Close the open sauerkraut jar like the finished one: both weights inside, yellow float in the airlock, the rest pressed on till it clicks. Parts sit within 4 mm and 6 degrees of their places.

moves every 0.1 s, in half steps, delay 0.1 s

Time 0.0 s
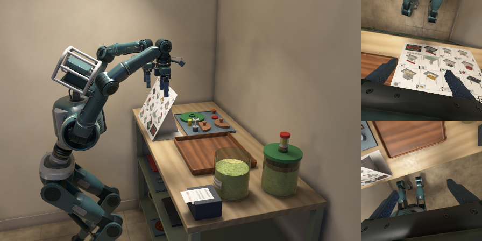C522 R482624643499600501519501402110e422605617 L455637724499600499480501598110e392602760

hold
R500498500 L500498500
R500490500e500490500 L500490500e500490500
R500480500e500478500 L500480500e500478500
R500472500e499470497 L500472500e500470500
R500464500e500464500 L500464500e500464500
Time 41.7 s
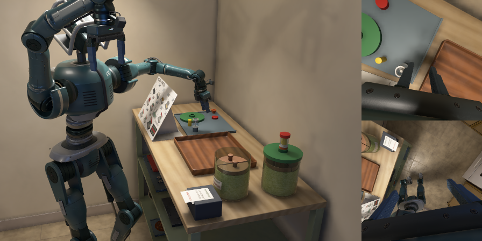C522 R439564526500600501442501419110e376544555 L538676726524597511544500410036e459617756

B449539468
B449538468
B449538468
B450537469
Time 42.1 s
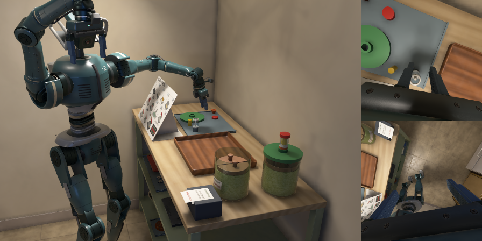C522 R419564548500600501434501425110e359544584 L537676738525597509535500406036e462617776

B452536470
B455534472
B459531474
B462528476
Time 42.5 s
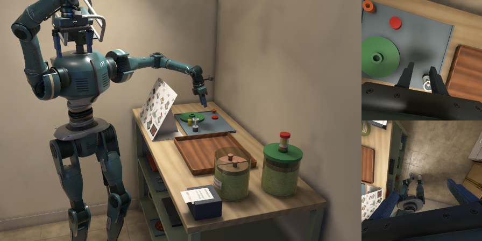C522 R402564571500600501427501431110e346544611 L537676749525597507526500403036e465617792

B466525479
B471521482
B476518485
B481514488
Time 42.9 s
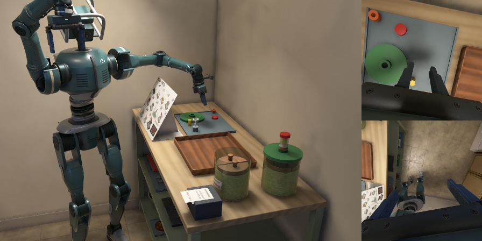C522 R392564587500600501423501436110e339544629 L538676756526597505520500402036e469617803

B486510492
B492505496
hold
hold
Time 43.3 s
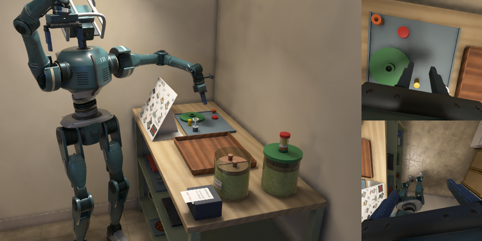C522 R389564593500600501422501437110e338544634 L538676759526597504518500402036e470617806

hold
hold
hold
L508508520500500500518
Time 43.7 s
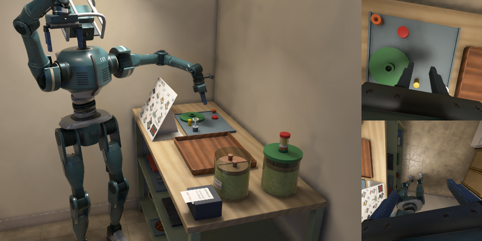C522 R389564592500600501422501437110e338544634 L538676758526597504518500402036e470617806

L516518541
L525528565
L532536584
L536540591e489508507
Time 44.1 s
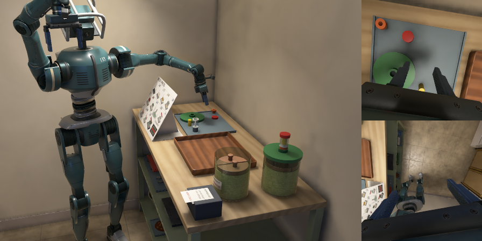C522 R389564592500600501422501437110e338544634 L543681769526597504518500402054e467617808

L538538592e495510503
L538538592e501506498
L536540591e509502492
L537542589e522500484
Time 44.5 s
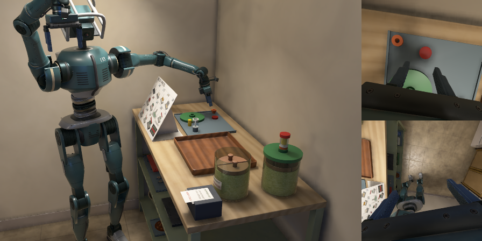C522 R389564592500600501422501437110e338544634 L551690790525597504518499402054e468619808

L534544584502500501500e531496474
L527538565e530492472
L520530544e530490472
L510516522501500498500e518492485
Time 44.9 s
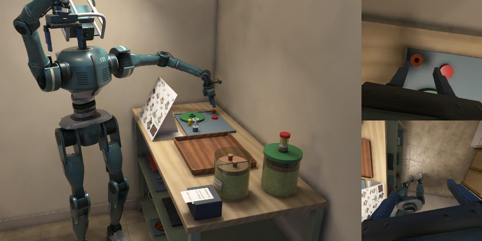C522 R389564592500600501422501437110e338544634 L557699806525597504518500402054e475618802

hold
hold
L500500500
hold
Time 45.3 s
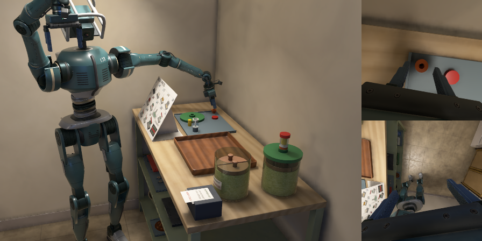C522 R389564592500600501422501437110e338544634 L558700808526597504518500402054e475617801

L500502500
L501516498
L503532497
L503536499
L500532500502500501500
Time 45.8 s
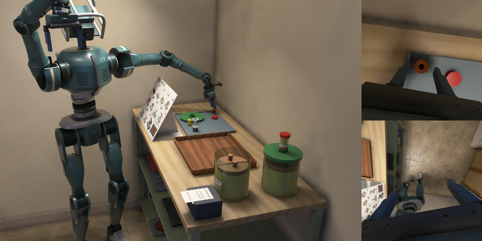C522 R389564592500600501422501437110e338544634 L558705807526597504518500402054e480614797

L498520499
hold
L500500500
hold
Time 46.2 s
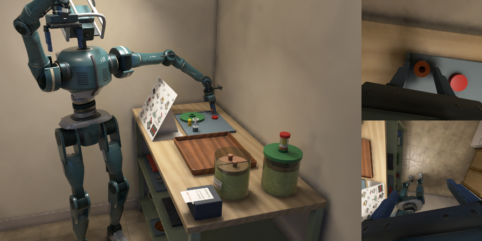C522 R389564592500600501422501437110e338544634 L558708807525597505518500402054e482614794

hold
hold
hold
L500498500
L502496501
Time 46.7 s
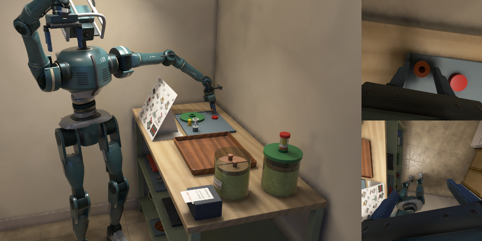C522 R389564592500600501422501437110e338544634 L558708807525597505518500402054e482614794

hold
L500498500
hold
hold
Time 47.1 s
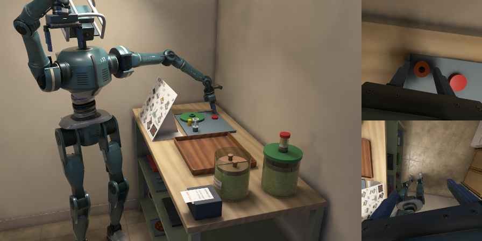C522 R389564592500600501422501437110e338544634 L558707807525597505518500402054e482614794

L500500500498500499470
hold
hold
hold
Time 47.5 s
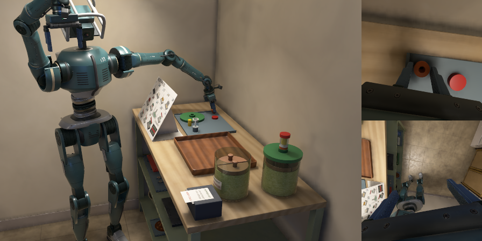C522 R389564592500600501422501437110e338544634 L558707807526597504518500402033e482614794

hold
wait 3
L493486496499506502500
L480472489499512502500e464496547
L457466478500518500500e441492567
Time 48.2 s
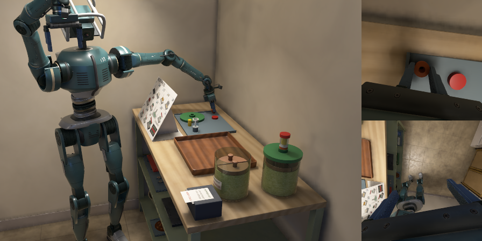C522 R389564592500600501422501437110e338544634 L557705807525597503515499401032e478614799

L437464467500524500500e427488571
L427468458501528498500e425488564
L420478454500528500500e427486552
L417484452499528502500e436486543
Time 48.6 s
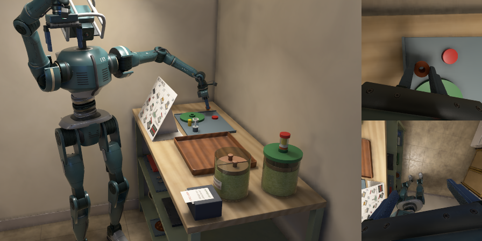C522 R389564592500600501422501437110e338544634 L543698799526596500496501400032e461611813

L417490452499530502500e440486531
L416496454499530502500
L422500456497526501500
L439506466497520501500
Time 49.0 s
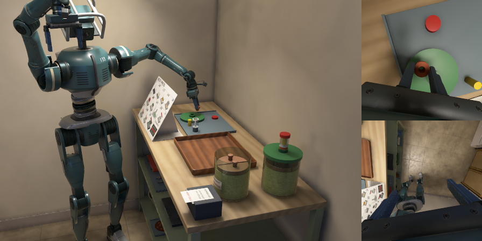C522 R389564592500600501422501437110e338544634 L525695789525597494475501403032e450607819

L459510476499514502500
L480510489499508502500
hold
hold
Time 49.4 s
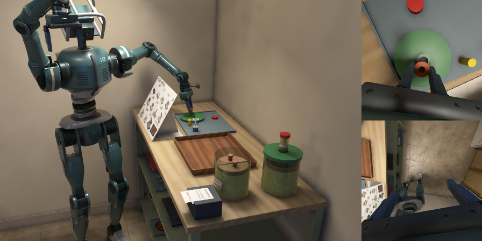C522 R389564592500600501422501437110e338544634 L518697785524597492466500406032e448606820

L500500500
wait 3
L499500497
hold
hold
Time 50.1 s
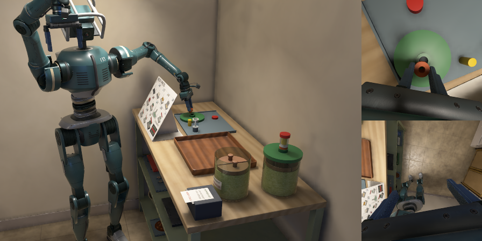C522 R389564592500600501422501437110e338544634 L518697785524597491466500406032e448606820

hold
L513504494
L521510488e521512492
L516516490
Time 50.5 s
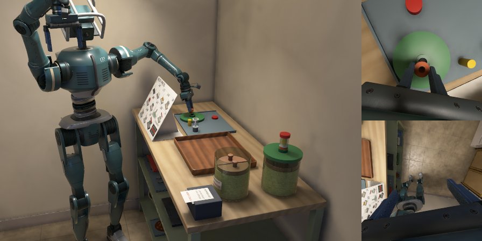C522 R389564592500600501422501437110e338544634 L520698783524597491466500406032e450607819

L507520498501500498500
L501522498
L500520500
hold
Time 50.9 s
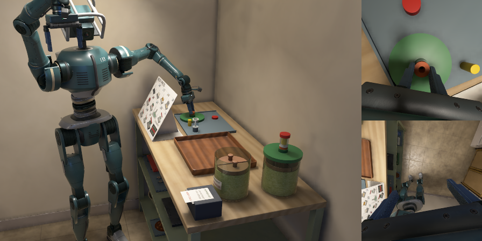C522 R389564592500600501422501437110e338544634 L521703783525597492466500406032e453608817

L500502500
hold
hold
L500500500500500500510
L500500500500500500509
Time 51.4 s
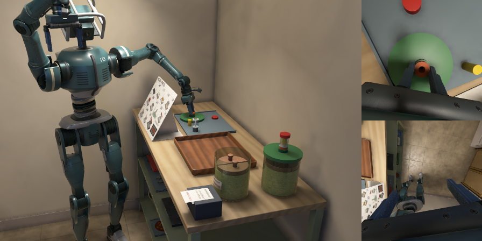C522 R389564592500600501422501437110e338544634 L521703783525597492466500406038e453608817

hold
hold
L504494499
L511482497
L511478497
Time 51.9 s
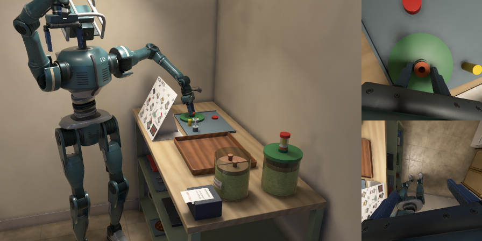C522 R389564592500600501422501437110e338544634 L522702783525597492466500406041e453608817

hold
hold
hold
L500500500500500500477
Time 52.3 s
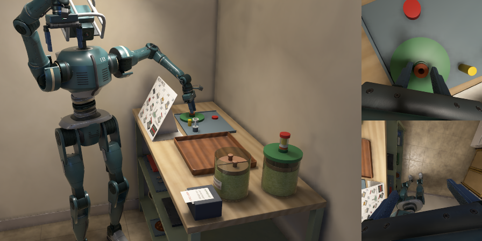C522 R389564592500600501422501437110e338544634 L523700783525597492466500406041e453608817

hold
hold
hold
hold
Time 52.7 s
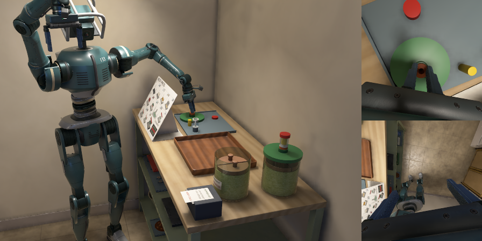C522 R389564592500600501422501437110e338544634 L523700783525597492466500406018e453608817

hold
L500504500
L500512500
L502518501
L499528502
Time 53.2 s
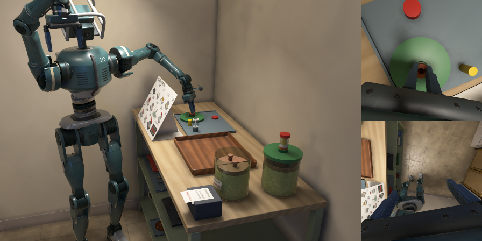C522 R389564592500600501422501437110e338544634 L523700783525596491466500406018e453608817

L499536502e514512494
L499544502e514514494
L501548503
hold
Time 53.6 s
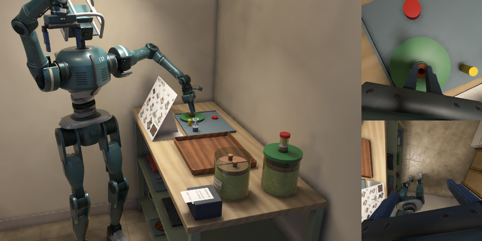C522 R388564592501600501422501437110e337544634 L522700783527596491466501406018e453609817

L501540503
L501528503
L502514501
L502502501
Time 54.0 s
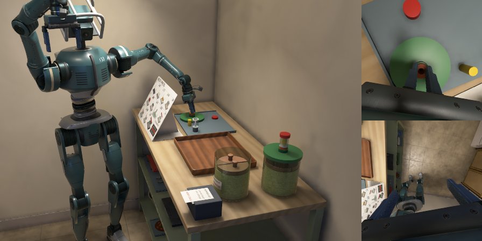C522 R388564592501600501422501437110e338544634 L523700783525596491466500406018e453609817

L502494501
hold
hold
hold
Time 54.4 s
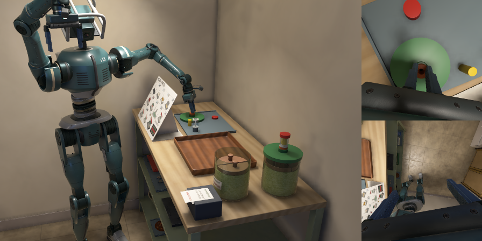C522 R389564592500600501422501437110e338544634 L523700783525597492466500406018e453608817

L500500500
L501494492499504502538
L500484479501510504500
L500478460503520505500
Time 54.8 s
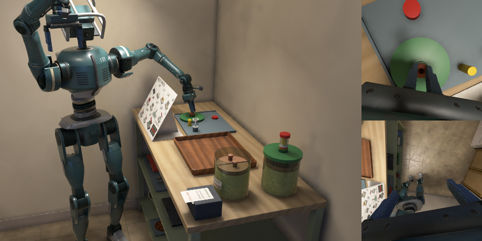C522 R389564592500600501422501437110e338544634 L523699782524597491464500407027e454608817

L501474437504528508500
L502474423505532510500e538506481
L501476418507534511500
L503476419508534509500
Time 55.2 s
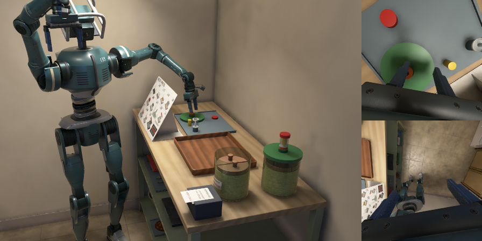C522 R389564592500600501422501437110e338544634 L523693767515598490445500417056e462608813

L502478421508534509500
L503480419508534509500
L503482419508534509500
L501482418508534507500
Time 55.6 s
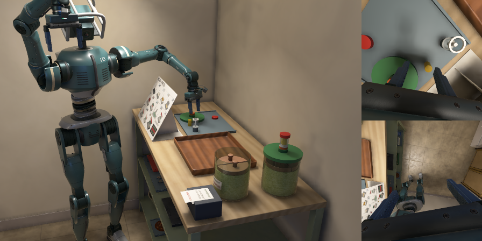C522 R389564592500600501422501437110e338544634 L524688750506600493425500434056e474609803

L502484421508534507500
L504490430509530505500
L503500446508522502500
L502506469504514501500
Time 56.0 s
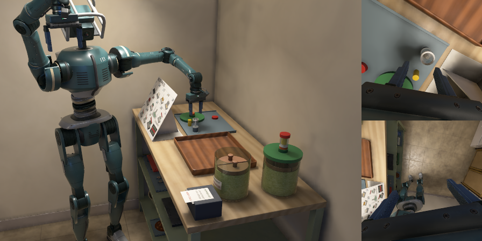C522 R389564592500600501422501437110e338544634 L524685733501600499411500454056e484611792

L502504488
hold
hold
hold
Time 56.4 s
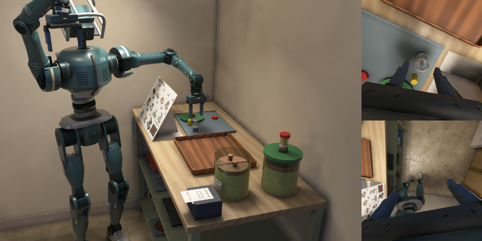C522 R389564592500600501422501437110e338544634 L525686731500600500410500457056e485611790

L498514506
L496530507
L496536505
L499534502
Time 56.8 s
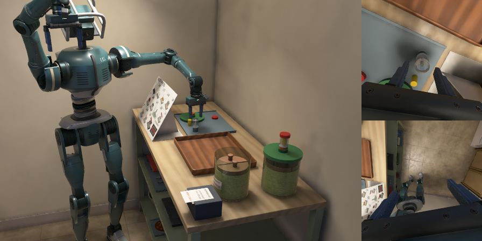C522 R389564592500600501422501437110e338544634 L524691732500600500410500457056e485612790

L500532500
L500528500
L499518502
hold
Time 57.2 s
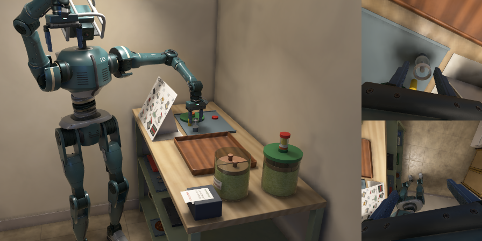C522 R389564592500600501422501437110e338544634 L524697732500600500410500457056e486613789

L500500500
hold
L500500500500500500475
hold
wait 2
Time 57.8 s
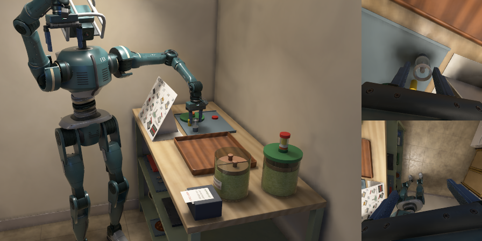C522 R389564592500600501422501437110e338544634 L524697732500600500410500457042e486613789

hold
L500500500500500500493
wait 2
L500478500
L500456500
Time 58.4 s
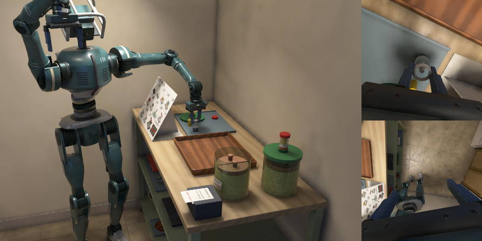C522 R389564592500600501422501437110e338544634 L524697732500600500410500457035e485612789

L499444508499506502500
L497442522499512502500
L494454553500520500500
L491468581500528500500e454494559
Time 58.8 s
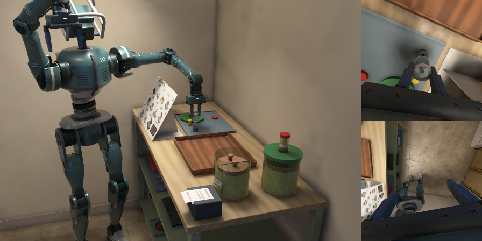C522 R389564592500600501422501437110e338544634 L523685735500600500407500463035e480610796

L490482598500532500500e444498564
L489492601502534501500e442496557
L490496604502534501500e441494553
L488500603500532500500e439496548
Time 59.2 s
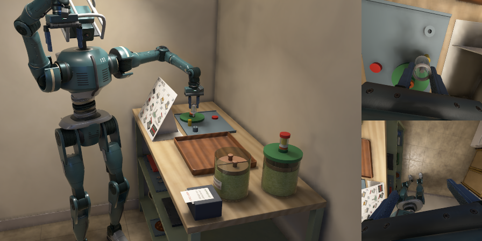C522 R389564592500600501422501437110e338544634 L521681757500600500401500487035e467609809

L488504603500532500500e441496540
L490508598502532501500e448496532
L492512577502526501500
L494516551500518500500
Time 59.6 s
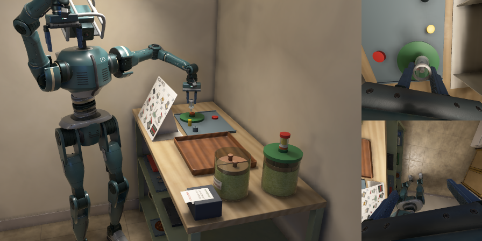C522 R389564592500600501422501437110e338544634 L518682778500600500401500511035e456608816

L498510525500510500500
L499504508
hold
hold
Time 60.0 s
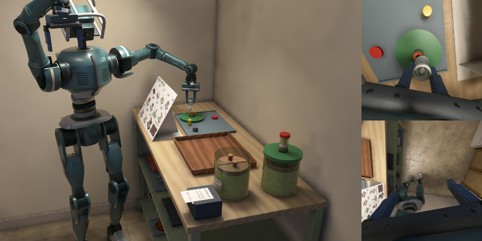C522 R389564592500600501422501437110e338544634 L518684783500600500401500517035e455608817

L512510502
L520520504
L515526505
L506524502
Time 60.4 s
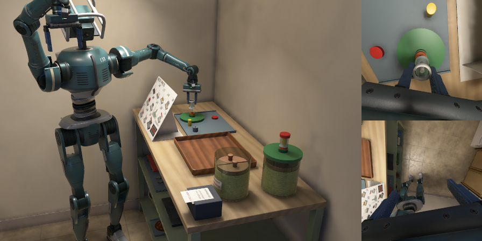C522 R389564592500600501422501437110e338544634 L520688784499600500401499517035e457609815

L500514500
hold
hold
hold
L500508500
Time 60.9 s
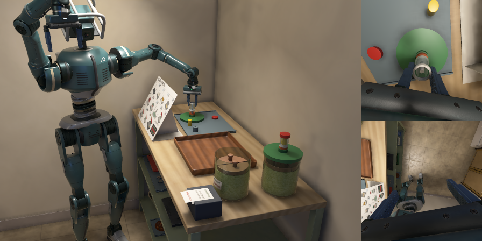C522 R389564592500600501422501437110e338544634 L520690784500600500401500517035e458609815

L500518500
L500522500
L500520500
L500518500e504506499
